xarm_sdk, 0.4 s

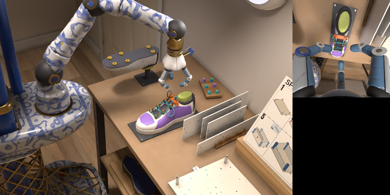R 498 -241 204, 2 0 -100, -26 -97 0, 51, tips 0 -33 136, 29 17 137, -29 17 137. Base. Camera -218 -1453 1313, 34 69 -65, 90 -43 2
arm.set_servo_cartesian([498.2, -240.8, 203.8, -179.8, -0.9, -14.9])
arm.set_gripper_position(304)
arm.move_thumb(0.0, -33.1, 135.8)
arm.move_index(29.2, 16.6, 136.9)
arm.move_middle(-29.2, 16.7, 136.9)
base.move(0.0, 0.0, 0.0)

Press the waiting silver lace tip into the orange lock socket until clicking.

arm.set_servo_cartesian([486.6, -170.0, 240.9, -180.0, -0.5, 20.2])
arm.set_gripper_position(419)
arm.move_thumb(0.0, -44.1, 145.8)
arm.move_index(37.1, 21.2, 145.1)
arm.move_middle(-37.0, 21.1, 144.9)
